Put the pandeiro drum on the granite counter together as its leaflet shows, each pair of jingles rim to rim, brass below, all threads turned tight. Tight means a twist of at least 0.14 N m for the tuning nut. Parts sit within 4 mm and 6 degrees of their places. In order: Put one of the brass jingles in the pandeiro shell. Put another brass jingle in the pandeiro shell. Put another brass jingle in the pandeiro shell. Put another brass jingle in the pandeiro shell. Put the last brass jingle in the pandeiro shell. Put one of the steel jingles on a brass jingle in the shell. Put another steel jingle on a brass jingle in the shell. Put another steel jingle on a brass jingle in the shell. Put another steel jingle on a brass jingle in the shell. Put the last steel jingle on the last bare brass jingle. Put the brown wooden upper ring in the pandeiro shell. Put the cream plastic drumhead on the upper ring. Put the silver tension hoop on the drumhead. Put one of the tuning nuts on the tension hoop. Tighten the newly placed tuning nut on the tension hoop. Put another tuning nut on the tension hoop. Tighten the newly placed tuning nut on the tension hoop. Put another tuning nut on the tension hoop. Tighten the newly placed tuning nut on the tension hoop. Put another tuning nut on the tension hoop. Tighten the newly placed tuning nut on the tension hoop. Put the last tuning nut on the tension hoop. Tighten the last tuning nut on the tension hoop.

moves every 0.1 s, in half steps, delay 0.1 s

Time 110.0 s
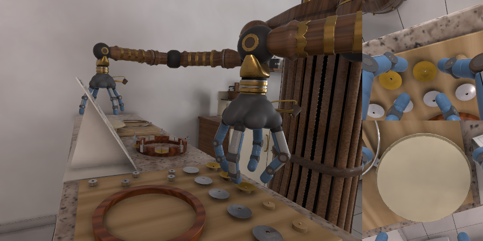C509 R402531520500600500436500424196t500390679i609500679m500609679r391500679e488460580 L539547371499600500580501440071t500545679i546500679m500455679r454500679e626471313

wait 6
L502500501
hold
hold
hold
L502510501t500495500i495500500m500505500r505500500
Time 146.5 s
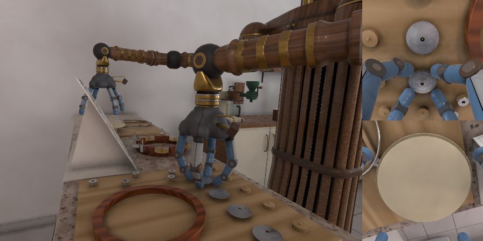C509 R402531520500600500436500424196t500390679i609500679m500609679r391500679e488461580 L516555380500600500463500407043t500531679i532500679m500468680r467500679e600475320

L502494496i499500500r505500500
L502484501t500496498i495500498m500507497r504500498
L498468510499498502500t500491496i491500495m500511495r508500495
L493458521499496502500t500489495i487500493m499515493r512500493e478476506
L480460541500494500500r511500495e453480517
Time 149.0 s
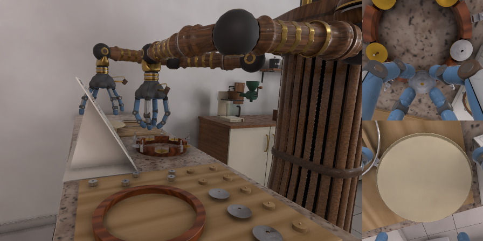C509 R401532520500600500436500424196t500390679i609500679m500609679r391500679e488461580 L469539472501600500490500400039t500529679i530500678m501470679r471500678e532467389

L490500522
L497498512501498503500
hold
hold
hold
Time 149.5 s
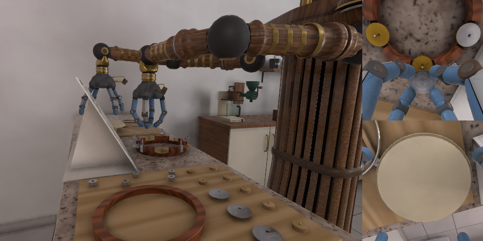C509 R402532520500600500436500423196t500390679i609500679m500609679r391500679e488460580 L465540478500600500493500400039t500529679i530500678m501470679r471500678e530468395

L506512496i488502495
L507526494
L507536494e501520503
L505540498e499518508
L503536499
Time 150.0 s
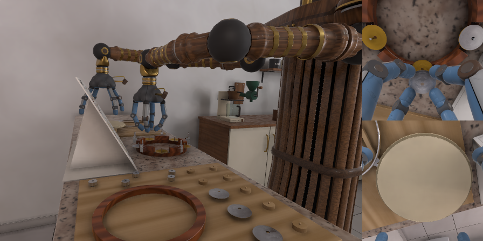C509 R402532520500600500436500424196t500390679i609500679m500609679r391500679e488460580 L466545477500600500493500400039t500529679i530500679m501470679r471500678e531470394

L503526499
L503516499
L503514499
L503510499
L503508499
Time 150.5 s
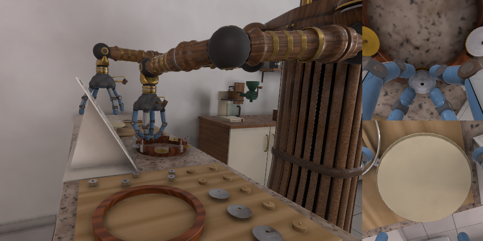C509 R402532520500600500436500424196t500390679i609500679m500609679r391500679e488460580 L466552477500600500493500400039t500529679i530500679m501470679r471500678e531474395

L503506499
L504506500
hold
hold
hold
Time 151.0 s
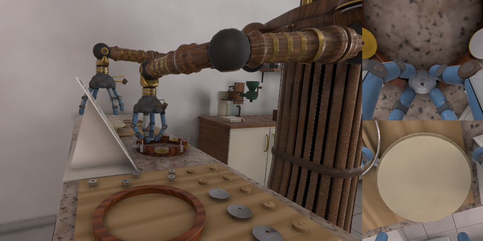C509 R402532520500600500436500424196t500390679i609500679m500609679r391500679e488460580 L466555477500600500493500400039t500529679i530500679m501470679r471500678e531475395

L503500499t500493497i491501496m500510496r508499497
Lt500498499i497500499m500503499r503500499
L503496499t500501500i501500500m500499500r499500500
L503490499t500501500i501500500m500499500r499500500
L503480499t500502500i502500500m500498500r498500500
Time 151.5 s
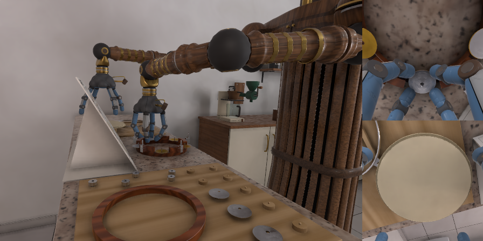C509 R402532520500600500436500424196t500390679i609500679m500609679r391500679e488460580 L466554477500600500493500400041t500530679i531500679m501469680r470500679e531475395

L503470497t500502500i502500500m500498500r498500500
L506454492t500506500i506500500m500494500r494500500e496474500
L510444482t500511500i511500500m500490499r489500500
L524452454500502500500t500513500i513500500m499487499r487500500
L542470424i509500500
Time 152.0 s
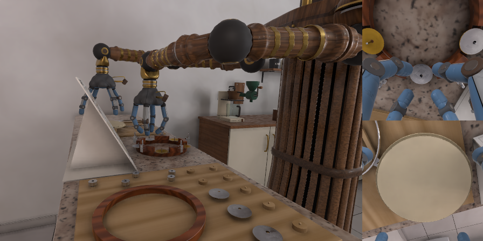C509 R402532520500600500436500424196t500390679i609500679m500609679r391500679e488461580 L467545475500600500493500400054t500537679i537500679m501463679r464500679e531470392

L547482407m499495500e536496411
L550490404m500498500e540494413
L550494406499502497500e541494420
L550496406e548500419
L548494405e551502422
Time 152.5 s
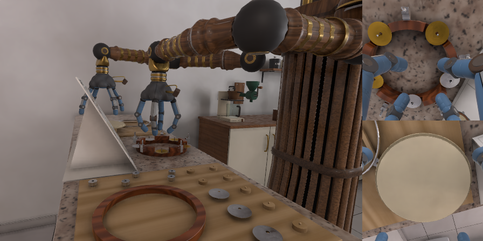C509 R402532520500600500436500423196t500390679i609500679m500609679r391500679e488461580 L479540451499600500492500400072t500546679i546500679m500454679r454500679e542467367

L550498404e558502423
L550498404e560506428
L548498405500502500500e566504428
L548500405e569500432
L550498406e571500437
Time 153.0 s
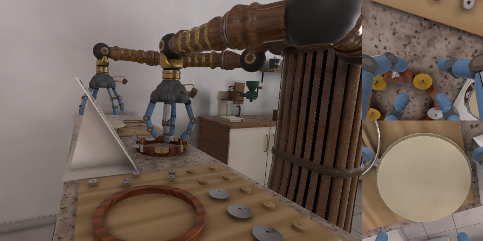C509 R402532520500600500436500423196t500390679i609500679m500609679r391500679e488461580 L492540425499600500491500400072t500546679i546500679m500454679r454500679e560467345

L550500406499500497500e570500443
L550500406
L550504406
L548506405e582504453
L548510405499502497500e582502457
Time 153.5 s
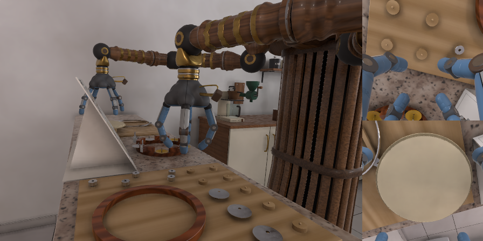C509 R402532520500600500436500423196t500390679i609500679m500609679r391500679e488461580 L505540399499600500490500400072t500546679i546500679m500454679r454500679e582468327

L549514408e576504465
L547520411500502500500e579508469
L544520414
L538518427
L531516444498500499500
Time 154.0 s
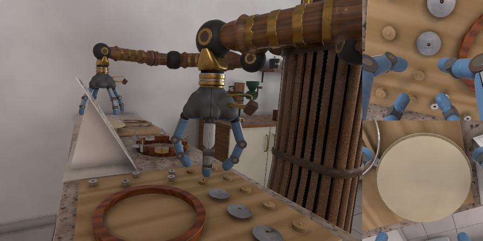C509 R402532520500600500436500423196t500390679i609500679m500609679r391500679e488461580 L518545373499600501489501401072t500546679i546500679m500454679r454500679e607469317

L521512461
L513506475
L507502488
hold
hold
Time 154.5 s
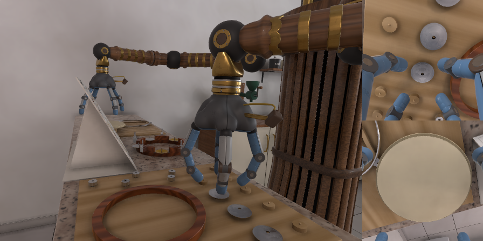C509 R402531520500600500436500424196t500390679i609500679m500609679r391500679e488461580 L523548363500600500489500401072t500546679i546500679m500454679r454500679e616471315

hold
hold
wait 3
L502510501t500494500i495500500m500505500r505500500e493500501
L502522501
L502528501t500494500i495500500
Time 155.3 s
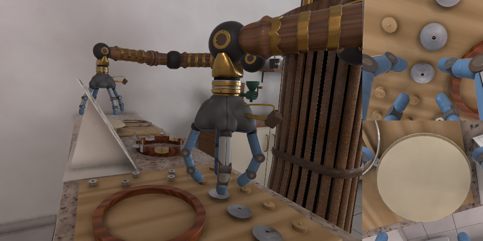C509 R402531520500600500436500423196t500390679i609500679m500609679r391500679e488461580 L523549363500600500489500401071t500545679i545500679m500455679r455500679e615471315

L502526501t500494500i495500500m500505500r505500500
L502520501t500494500i495500500m500505500r505500500
L502514501t500494500i495500500m500505500
L502508501t500494500i495500500m500505500r505500500
L502504501t500494500i495500500m500505500r505500500
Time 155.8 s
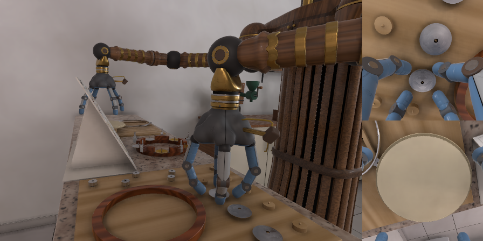C509 R402531520500600500436500424196t500390679i609500679m500609679r391500679e488461580 L523555363500600500489500401053t500534679i537500679m500462679r462500679e615474315

Lt500494500i495500500m500505500r505500500
Lt500493499i495500500m500505500r505500500
Lt500493499i495500500m500505500r505500500
L503500503t500498499i494500500m500500499r505500500
L504494502t500497499i498500499m500503499r501500500
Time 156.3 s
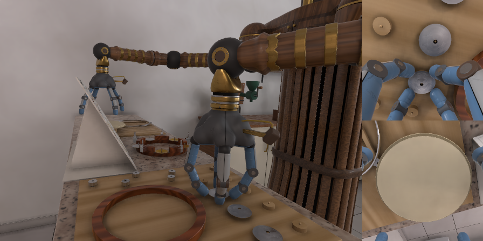C509 R402531520500600500436500423196t500390679i609500679m500609679r391500679e488461580 L522555363500600499489499401042t500528680i531500679m500467680r469500679e615475315

L503484503t500494497i494500497m500508497r506500497
L497466512500488500500t500490496i490500495m500512496r510500495
L490456524500476500500t500489495i488500494m500514494r512500494
L475458548500472500500t500490495e450482511
L463464569500470500500r511501495e426484520
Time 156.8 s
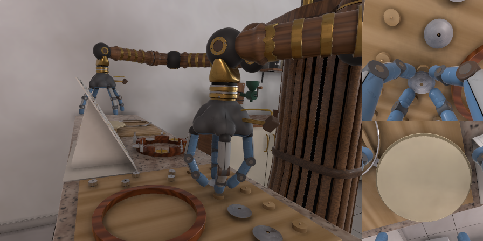C509 R402531520500600500436500424196t500390679i609500679m500609679r391500679e488461580 L521549366500600500498500400040t500527679i530500679m500468679r470499679e613472315

L454466585500470500500e411492529
L452468590501472498500e407492534
L453474593500472500500e404494541
L453480593502472501500e408498545
L450486594502472501500e408500552
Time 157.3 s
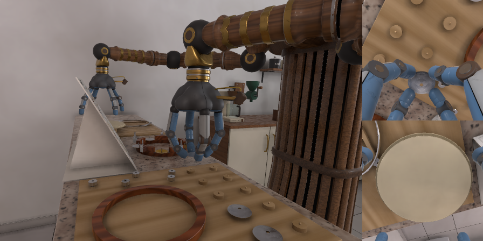C509 R402532520500600500436500424196t500390679i609500679m500609679r391500679e488461580 L509540389500600499526499404039t500527679i529500679m500468679r470499678e590468323

L450494594502472501500e410502557
L450498594499472502500
L451500592499470502500
L454502591502470501500t500491496i489499495
L456502586502472501500e432506566
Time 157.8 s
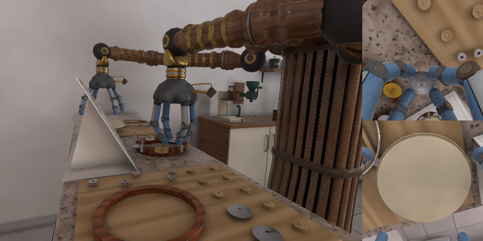C509 R402532520500600500436500424196t500390679i609500679m500609679r391500679e488461580 L494539415501600499553499415039t500527679i529500679m500468679r470499678e565469340

L462500573501472503500e444498559
L470500559501472503500
L481500540501476503500
L490500524501480503500
L495498511
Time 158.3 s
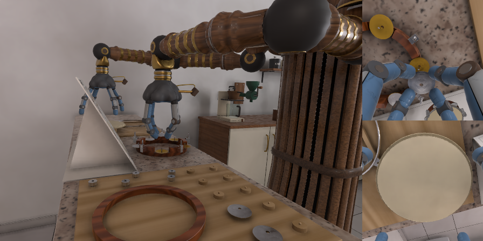C509 R402532520500600500436500424196t500390679i609500679m500609679r391500679e488460580 L484540434500600500573499432039t500527679i529500679m500468679r470499678e551469355

hold
hold
hold
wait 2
L503498497
hold
